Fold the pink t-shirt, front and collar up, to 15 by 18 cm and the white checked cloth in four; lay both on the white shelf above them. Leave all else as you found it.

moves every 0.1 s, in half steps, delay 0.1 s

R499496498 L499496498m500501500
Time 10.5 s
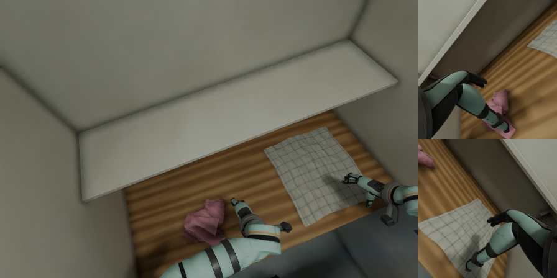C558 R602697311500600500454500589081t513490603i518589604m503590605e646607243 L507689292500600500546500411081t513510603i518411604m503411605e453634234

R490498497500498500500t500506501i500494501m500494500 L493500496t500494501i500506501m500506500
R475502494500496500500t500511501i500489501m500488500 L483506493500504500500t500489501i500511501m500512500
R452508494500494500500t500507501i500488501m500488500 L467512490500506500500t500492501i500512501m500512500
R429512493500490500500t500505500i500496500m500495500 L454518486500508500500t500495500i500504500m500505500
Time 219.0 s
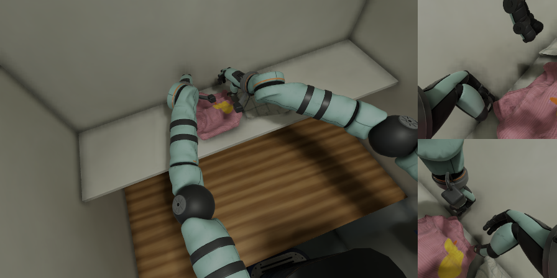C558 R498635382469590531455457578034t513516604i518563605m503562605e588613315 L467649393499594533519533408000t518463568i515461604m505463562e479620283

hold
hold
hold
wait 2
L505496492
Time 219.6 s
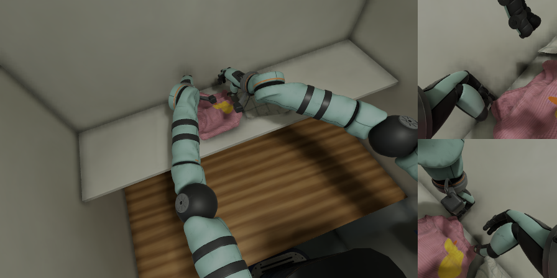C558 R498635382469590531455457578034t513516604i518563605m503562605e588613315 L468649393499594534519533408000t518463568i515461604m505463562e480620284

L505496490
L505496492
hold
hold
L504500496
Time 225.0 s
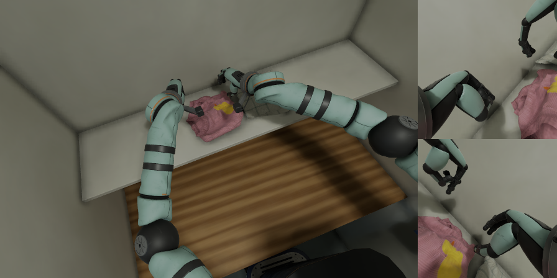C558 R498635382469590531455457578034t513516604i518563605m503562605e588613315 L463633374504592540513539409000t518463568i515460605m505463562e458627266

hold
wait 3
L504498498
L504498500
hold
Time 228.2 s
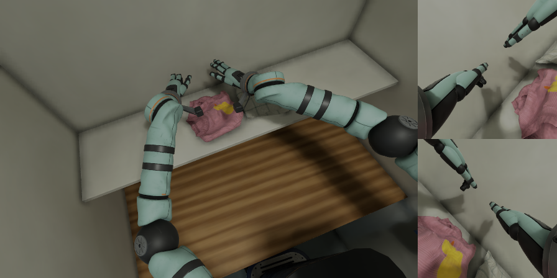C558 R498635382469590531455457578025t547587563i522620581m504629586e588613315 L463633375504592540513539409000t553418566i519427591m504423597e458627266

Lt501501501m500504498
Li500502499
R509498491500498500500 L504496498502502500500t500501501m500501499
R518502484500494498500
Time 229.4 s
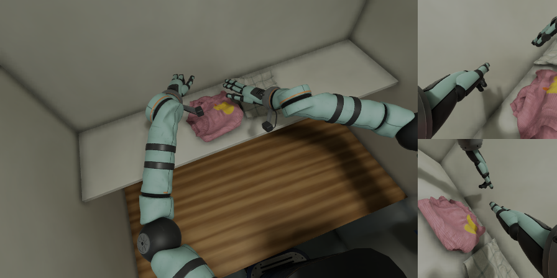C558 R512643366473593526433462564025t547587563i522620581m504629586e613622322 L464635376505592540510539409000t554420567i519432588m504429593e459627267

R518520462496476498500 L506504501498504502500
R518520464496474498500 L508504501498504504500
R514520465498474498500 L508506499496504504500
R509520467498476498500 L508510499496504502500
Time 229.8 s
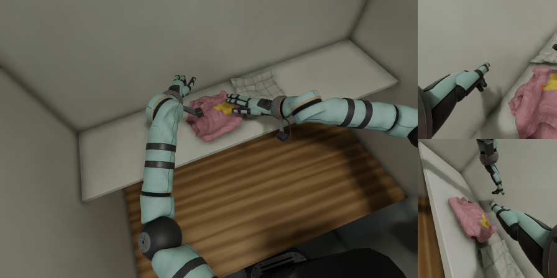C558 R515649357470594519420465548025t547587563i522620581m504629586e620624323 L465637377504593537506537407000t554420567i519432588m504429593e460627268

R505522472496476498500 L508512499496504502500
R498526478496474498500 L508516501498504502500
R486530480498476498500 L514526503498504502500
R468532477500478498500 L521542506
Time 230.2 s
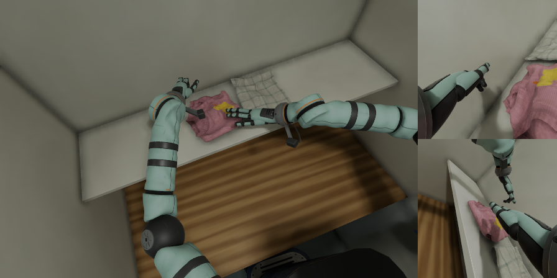C558 R515655353469594512412467535025t547587563i522620581m504629586e620625323 L466641377504593535503535406000t554420567i519432588m504429593e462629269

R462536476500482500500 L523550506
R474542481500488500500 L518550504
R485540488500494500500 L512542501
R495528493 L508528499
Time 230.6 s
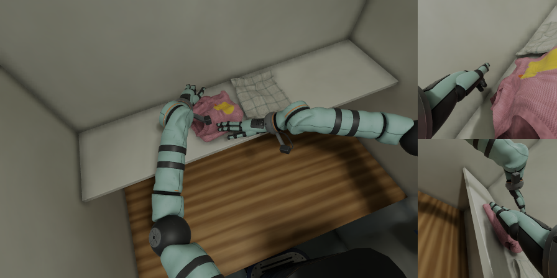C558 R508664349469595508408468524025t547587563i522620581m504629586e614630321 L470652379504594534502534406000t554420567i519432588m504429593e464634270

R502516496 L504512496
L504502496
hold
hold
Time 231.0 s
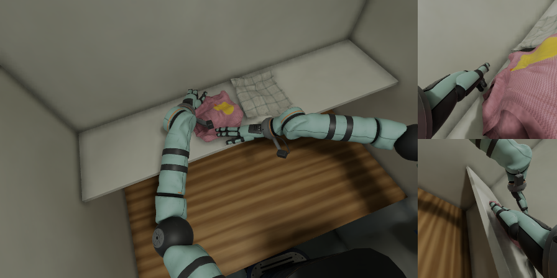C558 R508668348468595508408467524025t547587563i522620581m504629586e613631320 L471656379504594535502535406000t554420567i519432588m504429593e465635269

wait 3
R500496498
hold
hold
R502498496
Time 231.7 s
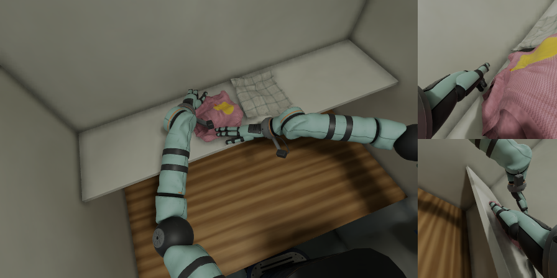C558 R507668348468595508409467524025t547587563i522620581m504629586e613631320 L471656379504594535502535406000t554420567i519432588m504429593e465635269

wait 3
L502500498
L502506498
R502498498 L502512500
R502500496 L502516500
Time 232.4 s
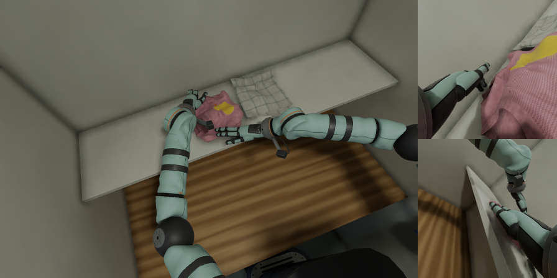C558 R507668349468595508408467524025t547587563i522620581m504629586e613631320 L470657379504594535502535406000t554420567i519432588m504429593e465636270

R502500496 L502518500500498500500
R502500498 L502518500
L502514500
L502506498
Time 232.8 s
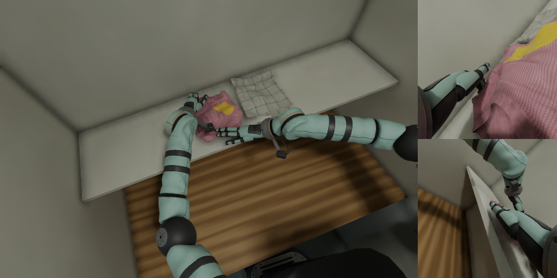C558 R507668349468595508409467524025t547587563i522621581m504629585e613632320 L470662380504594535503534406000t554420567i519432588m504429593e466637270

hold
L502498496
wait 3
R502498496 L504498496m500501500
L505498492
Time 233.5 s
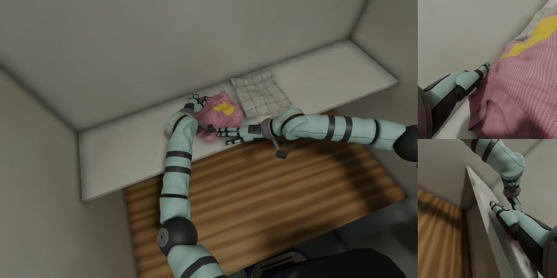C558 R507668349468594508409467524025t547587563i522621581m504629585e613632320 L470662380504594535503535406000t554420567i519432588m504429593e466638270

L505498486
L508498485
L508500483
L508500483
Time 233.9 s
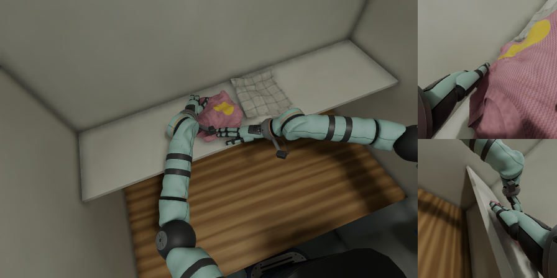C558 R507668348468594508409467524025t547587563i522621581m504629585e613632320 L471663378504594535503535406000t554420567i519432588m504429593e465639267

L508500483
L508502485498500498500
L508504485m501502500
L508502483
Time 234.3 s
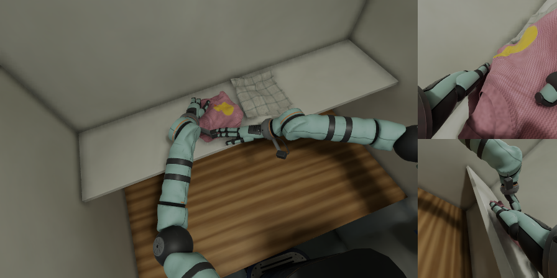C558 R507668348468594508409467524025t547587563i522621581m504629585e613632320 L473663375505594535503535406000t554420567i519432588m504428593e463641265

L508502483m501503501
L508504483m500504501
L508504483
L508504485
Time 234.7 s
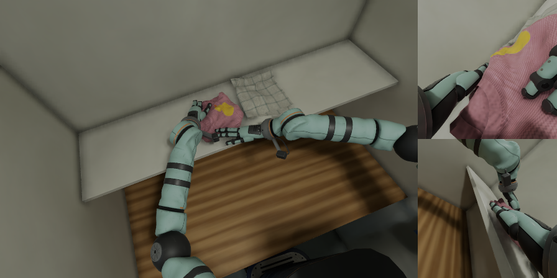C558 R507668348468594508409467524025t547587563i522621581m504629585e613632320 L474663371505594535503535406000t554420567i519432588m505428593e461643262

L505504488
L505504492m499505502
hold
L502504496
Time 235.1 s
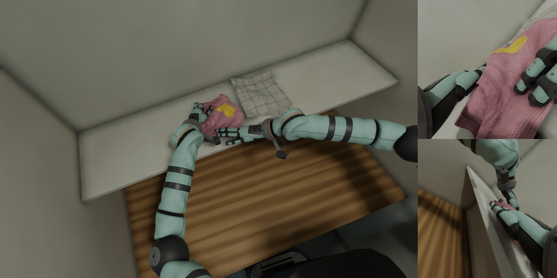C558 R507668348468594508409467524025t547587563i522621581m504629585e613632320 L475663369504594535503535406000t554420567i519432588m504428593e461643261

Lm500505501
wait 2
L500500500m501506501
L498494504496502500500
L497484510m500505500
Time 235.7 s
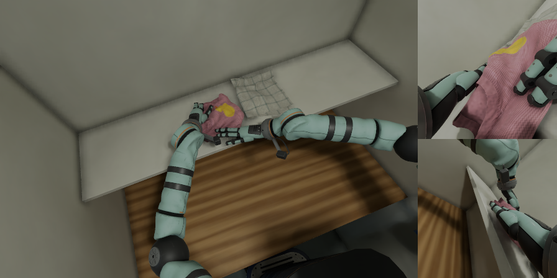C558 R507668348468594508409467524025t547587563i522621581m504629585e613632320 L475662370505594535503534406000t554420567i519432588m504430594e461642262

L496476516
L498472520m500498499
L500470518m500496500
L498468518m500496500
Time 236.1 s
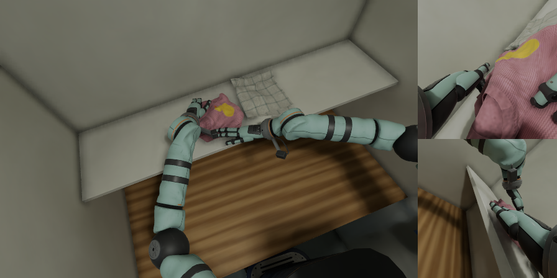C558 R507668348468595508409467524025t547587563i522621581m504629585e613632320 L473658374505594533502533406000t554420567i519432588m504433593e462638266

L494470515
L495470514
L495468514500500502500
L495468508498500502500
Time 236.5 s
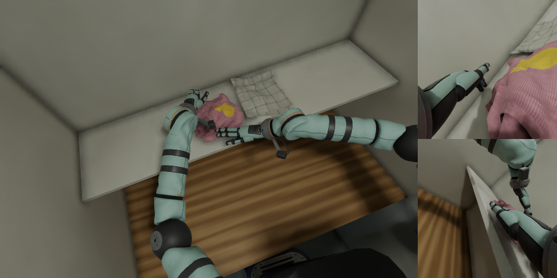C558 R507668348468595508409467524025t547587563i522621581m504629585e613632320 L472652378505594533502533406000t554420567i519432588m504430594e464633270

L498468502494500499500
L496466498492500499500
L491468493490500501500
L487470491490500501500
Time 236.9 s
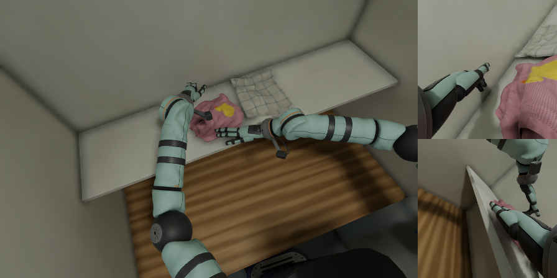C558 R507668348468595508409467524025t547587563i522621581m504629585e613632320 L470646378505596528502528404000t554420567i519432588m504430594e465627272

L485470490490500501500
L489476491
L495484493496500500500
L498492496
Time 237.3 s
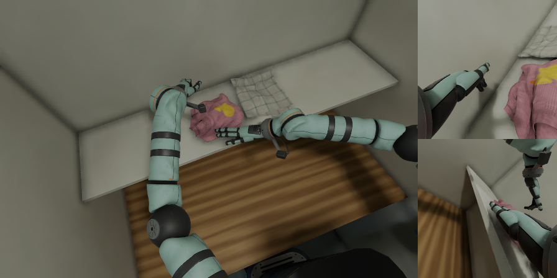C558 R507668348468595508409467524025t547587563i522621581m504629585e613632320 L467641377505597522502522403000t554420567i519432588m504430594e465623274

hold
hold
R504486498
R506472499
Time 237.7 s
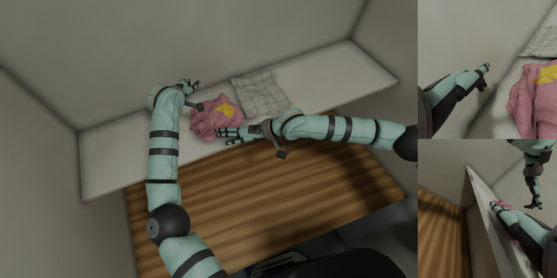C558 R507668348468595508409467524025t547587563i522621581m504629585e613631320 L467640377505598522502521402000t554420567i519432588m504430594e465623274

R508458497
R512450497500504498500
R517450494498512496500
R519452490498518496500
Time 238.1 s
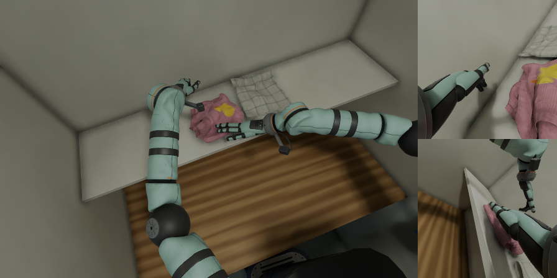C558 R509659348470595509409468526025t547587563i522621581m504629585e616626322 L467640377505598522502521402000t554420567i519432588m504430594e465623274

R523458488498520496500
R525460489498522496500
R525464489498522496500
R525468493498522496500
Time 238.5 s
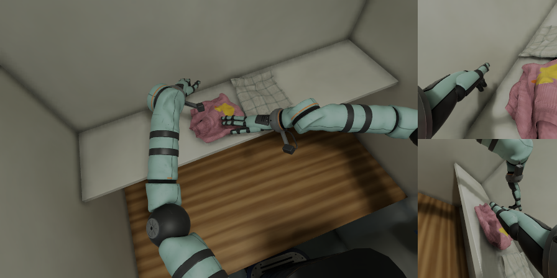C558 R514651346474596512413472541025t547587563i522621581m504629585e619621323 L467640377505598522502521402000t554420567i519432588m504430594e465623274

R520470498496522496500
R516472502496522496500
R514474503498522496500
R516476504498522498500
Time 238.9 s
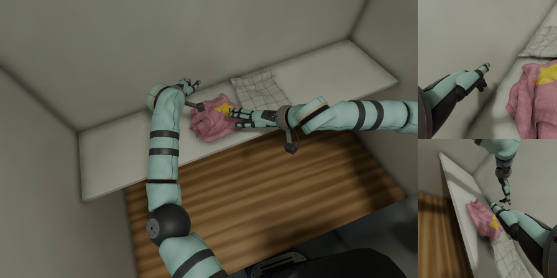C558 R518645347480597514421475556025t547587563i522621581m504629585e619616324 L467640377505598522502521402000t554420567i519432588m504430594e465623274

R515476506498522498500
R514478505498522496500
R514480503498522498500
R514484503498520498500
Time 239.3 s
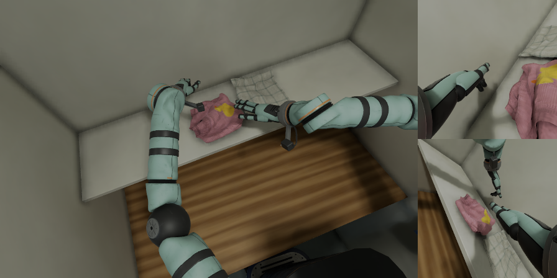C558 R521640349484597516431478569025t547587563i522621581m504629585e618612324 L467640377505598522502521402000t554420567i519432588m504430594e465623274

R510488503498516498500
R506492501500510498500
R504494500
hold
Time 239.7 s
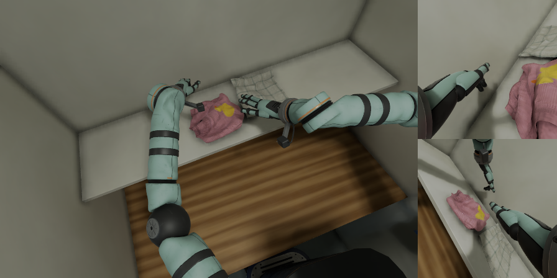C558 R522639350487598517439479576025t547587563i522621581m504629585e617610324 L467640377505598522502521402000t554420567i519432588m504430594e465623274

hold
hold
Rt502499500i500499502
Rt515484509i499492509m500494505
Rt518460525i497484515m500484513
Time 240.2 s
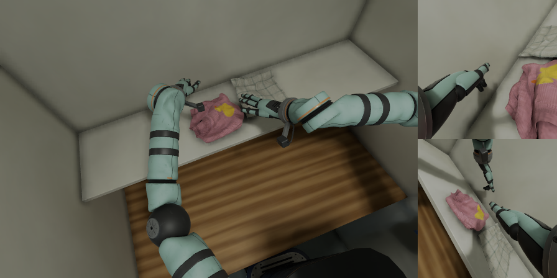C558 R522638350487598517439479576027t551584565i522619584m504627587e617610324 L467640377505598522502521402000t554420567i519432588m504430594e465623274

Rt500436536i496477517m500471516
Rt464424533i497478514m500471513
Rt451439518i498484508m500480507
Rt466466505i499491505m500488503
